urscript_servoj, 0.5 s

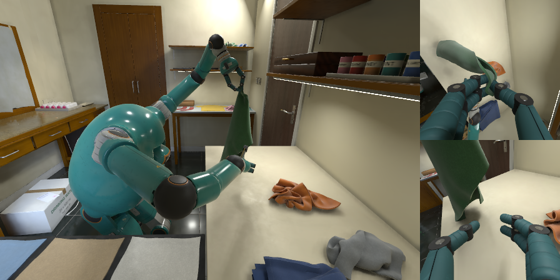R joints 95 65 -75 110 -73 18 -105, 533 23 926, 24 87 -43, 93 -34 -15, 35, tips 0 -27 145, 12 25 146, -12 25 146. L joints 148 74 -70 96 104 -98 -135, 507 174 1256, 52 -12 -85, 82 -20 53, 0, tips 0 5 146, 12 -6 147, -12 -3 146. Torso joints 397. Base. Camera 432 -778 1347, -6 93 -36, 100 7 1
servoj([1.6522, 1.1343, -1.3043, 1.9209, -1.2739, 0.3116, -1.8360]) # right
rq_move(184) # right
set_thumb([0.000, -0.027, 0.145]) # right
set_index([0.012, 0.025, 0.146]) # right
set_middle([-0.012, 0.025, 0.146]) # right
servoj([2.5860, 1.2952, -1.2270, 1.6730, 1.8151, -1.7167, -2.3547]) # left
rq_move(255) # left
set_thumb([0.000, 0.005, 0.146]) # left
set_index([0.012, -0.006, 0.147]) # left
set_middle([-0.012, -0.003, 0.146]) # left
set_torso([0.397])
set_base([0.000, 0.000, 0.0000])

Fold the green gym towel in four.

servoj([1.3477, 0.9264, -0.9972, 1.7907, -1.1547, 0.3659, -2.4480]) # right
rq_move(183) # right
set_index([0.012, 0.026, 0.146]) # right
set_middle([-0.012, 0.026, 0.146]) # right
servoj([2.5861, 1.2949, -1.2270, 1.6725, 1.8152, -1.7172, -2.3561]) # left
set_thumb([0.000, -0.024, 0.126]) # left
set_index([0.012, 0.019, 0.133]) # left
set_middle([-0.012, 0.020, 0.133]) # left
set_base([0.000, 0.000, -0.0003])
